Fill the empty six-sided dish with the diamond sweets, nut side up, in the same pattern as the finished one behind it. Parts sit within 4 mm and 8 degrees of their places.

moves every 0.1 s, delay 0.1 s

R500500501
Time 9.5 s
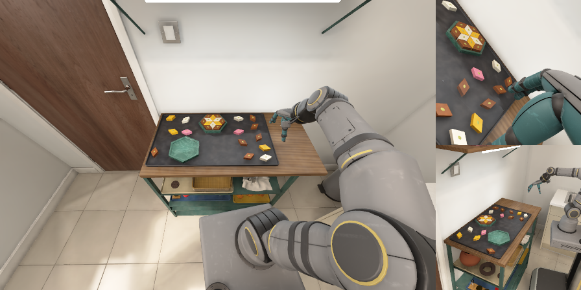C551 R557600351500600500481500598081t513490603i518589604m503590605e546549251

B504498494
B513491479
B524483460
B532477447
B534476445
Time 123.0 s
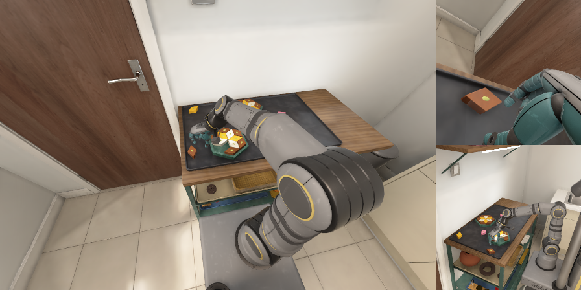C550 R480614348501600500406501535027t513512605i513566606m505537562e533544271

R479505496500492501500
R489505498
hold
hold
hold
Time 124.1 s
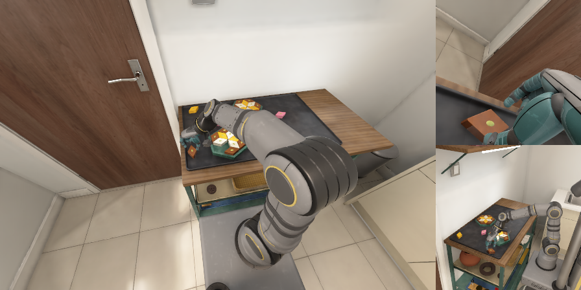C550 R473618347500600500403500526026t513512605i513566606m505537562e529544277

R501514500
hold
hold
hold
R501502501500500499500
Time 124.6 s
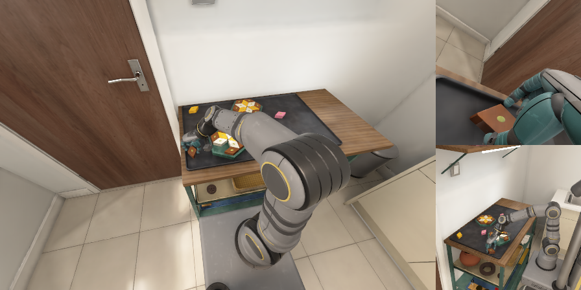C550 R473623347499600500403499526026t513512605i513566606m505537562e529545278

Ri500501499
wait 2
Rt500503500i499498500
Rt500505500i499496501
Rt500505500
Rt500505500i500495500
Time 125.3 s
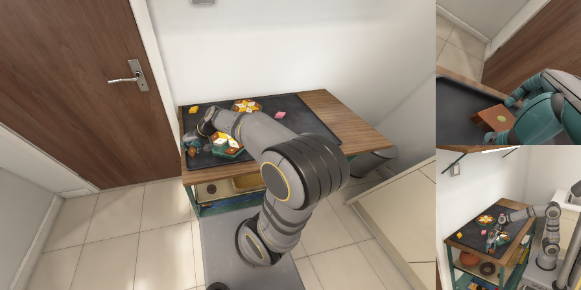C550 R473623347500600500403500526025t513514605i513566605m505537562e528545278

Rt500505500i500494500
R500499500i500494500
Rt500501500i500498500
Rt500505499i501495499m500500498
R500498500m500500497
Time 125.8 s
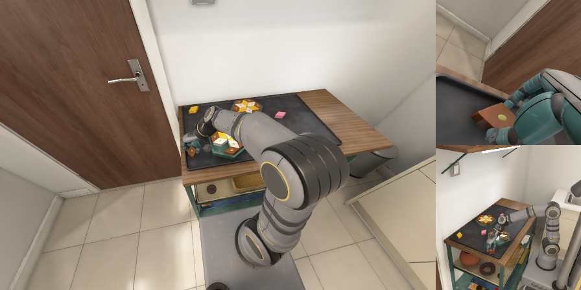C550 R473624347500600500403500526019t513518605i512561606m505537562e528545278

R501494500t500508499i501493499
R501488500m500500497
R504479501500499500500m500500497
R510471503500495500500
R526472506500487500500
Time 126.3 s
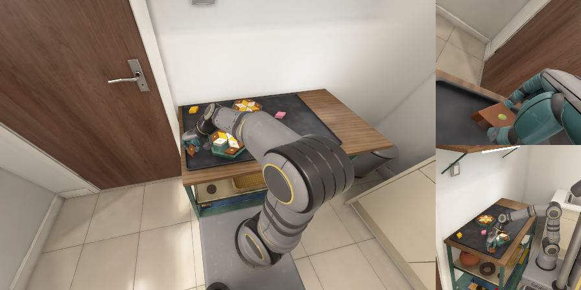C550 R473620347500600500403500526017t513519605i513561606m505537558e529544277

R543477509499478500500
R556487509499472500500
R561493507499469500500
R557498504500471500500
R548501501500475500500
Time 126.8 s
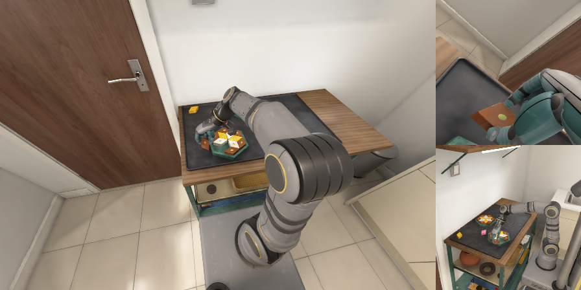C550 R490613349500600500400500497017t513520605i513561606m505537557e530545279

R533505500500482500500
R520507500
R509507500
R504504500499498500500
hold
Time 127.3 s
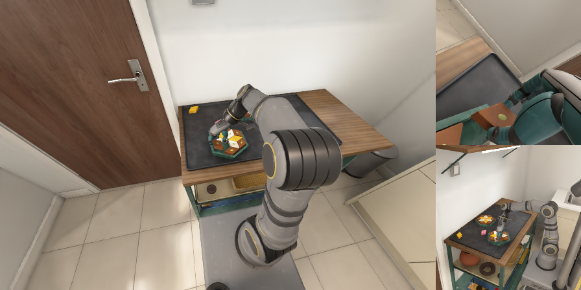C550 R500615349500600500403500477017t512520605i513561606m505537557e530546284

Rt501506499m500500499
hold
hold
R501502501
R501503502501501501500
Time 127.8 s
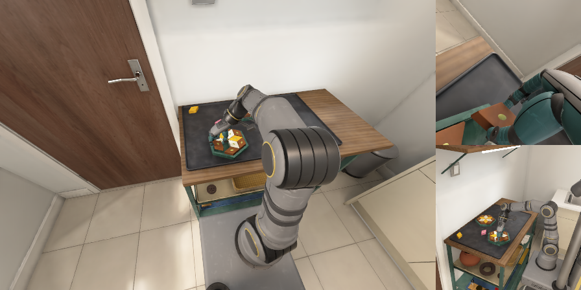C550 R500615349500600500403500477017t513519605i513560606m505537556e530546284

R501506502
R501507502
R502508502
R502508503
R502508502
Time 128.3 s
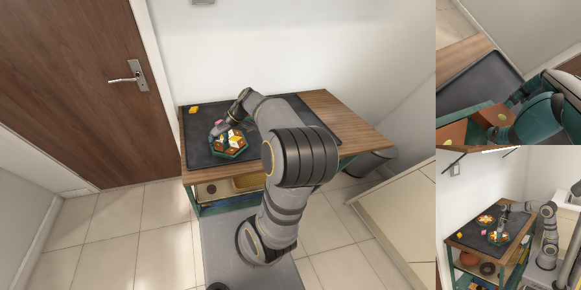C550 R501618350499600500403499478017t513519605i513560606m505537556e530546285

R501509502
R501509501
R501507500
R500505500
R499502499
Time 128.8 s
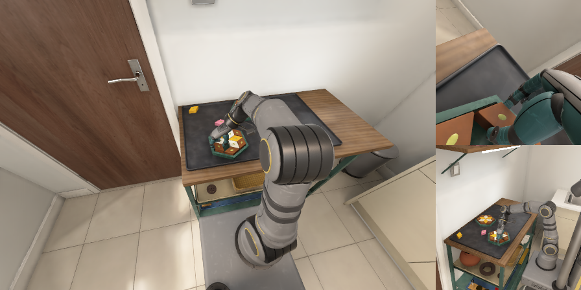C550 R501621350499600500403499478017t513519605i513560606m505537556e529546286

hold
hold
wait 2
R500500501499500500500t501503499i500497499
Rt501500500i500499500
Rt500499500i500501500
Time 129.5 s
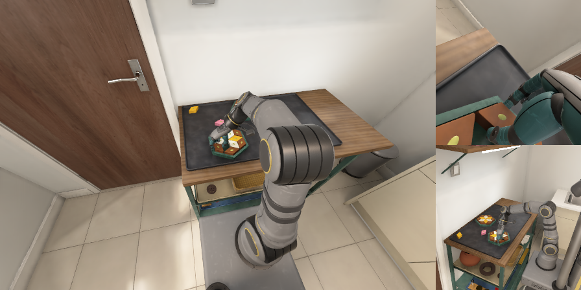C550 R501621350499600500403499478017t513519605i513560606m505537556e529546286

Rt499498500i500502500
R501499500t499498500i500502500
R501498500t499497500i500503500
R501494500t500492500i500507500m500500502
R500488501t500488500i500511500m500500504
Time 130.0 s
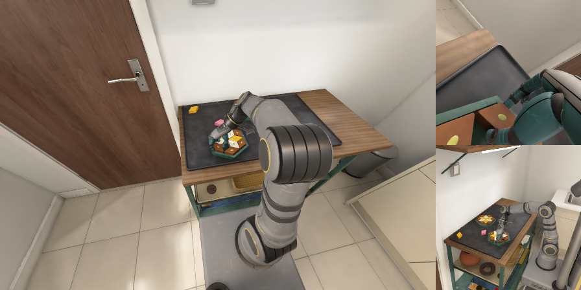C550 R501621350499600500403499478021t513517605i513563606m505537556e529546286

R497482507499504500500m500500505
R493478516497510499500i500505500m500500504
R487483531494520499500m500500503
R482489545491528499500
R477495558489536500500
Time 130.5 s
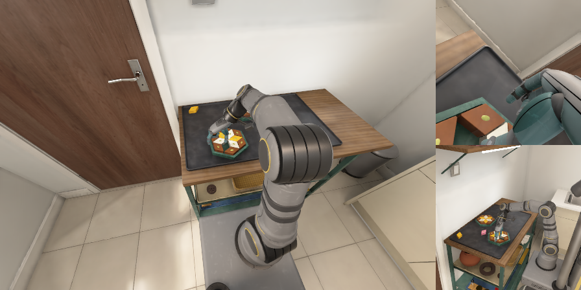C550 R499615354500600497401500486037t513505605i513573606m505537561e529547287

R474499566488541502500e480520540
R472500570487544503500
R471501572487545505500
R471501573488546506500
R472501573489546508500
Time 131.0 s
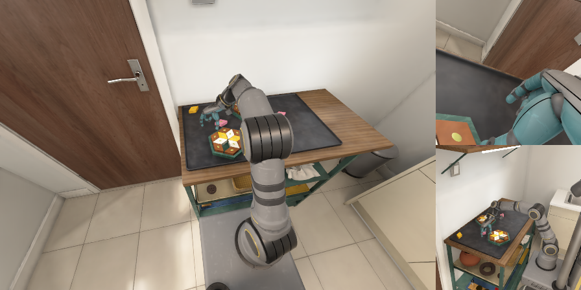C550 R490614377494598482406500535038t513505605i513574606m505537562e522554302

R472501572490547509500
R473500571491546511500
R474500567492544512500
R476500562494541512500
R480500552496535510500
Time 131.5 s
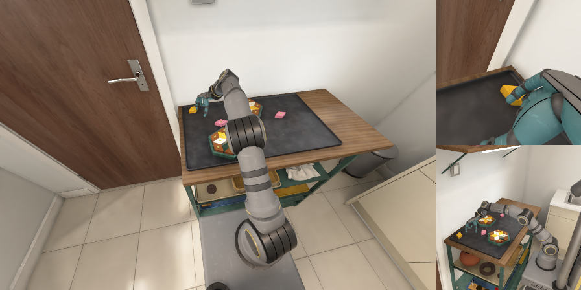C550 R478614403471593479442501581038t513505605i513574606m505537562e516567315

R484501542497528509500
R489503530499520506500
R493505519500513504500
R497505510
hold
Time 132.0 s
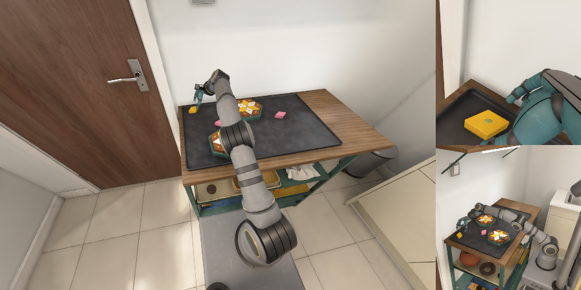C550 R472615419456589488474501597038t513505605i513574606m505537562e513578322

R500501502500501501500
hold
hold
R501500500
hold
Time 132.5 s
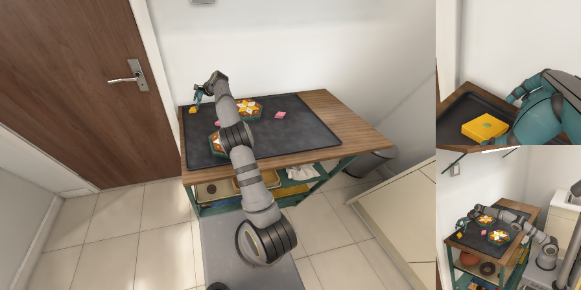C550 R471616420454588489477500597038t513505605i513574606m505537562e513578323

hold
R498506499t500503500i500497500
R495512499
R492518499
R492519499t500503500i500497500
R493517498i500497500
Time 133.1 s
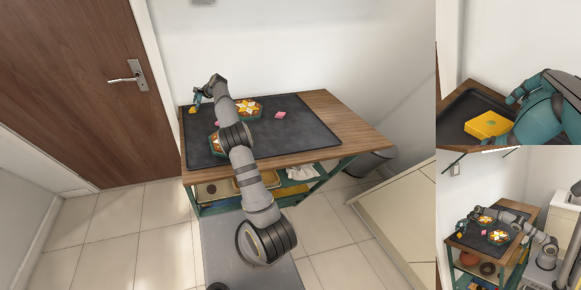C550 R470619420454588489477500597034t513507605i513571606m505537562e512579323

R495513498i500497500
R497508499t500503500i500496500
R499504500i500495500
Rt500503500i500495500
Rt500503500i500494500
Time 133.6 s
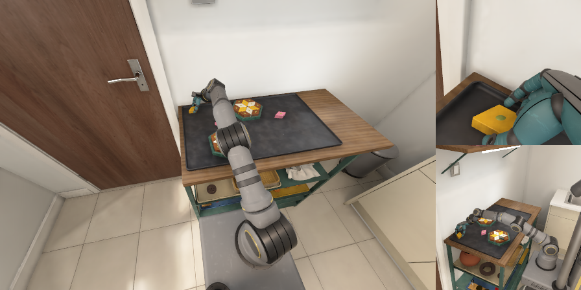C550 R468624419454588489477500597028t513511605i513565606m505537562e511579322

Rt500504500i500493500
Rt500504500i500493500
Rt500505500i500493500
R501498500t500505500i500493500
R501493500t500504499i501495499
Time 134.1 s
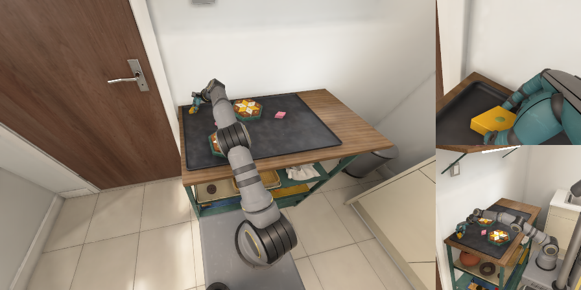C550 R468624419454588489477500597020t513514605i513558606m505537562e511579322

R501486499t500506499i501493498m500500498
R504475495500499500500m500500497
R508468487500497500500t500509499i500491498
R519470471500493500500m500500497e504463476
R529479454500489500500
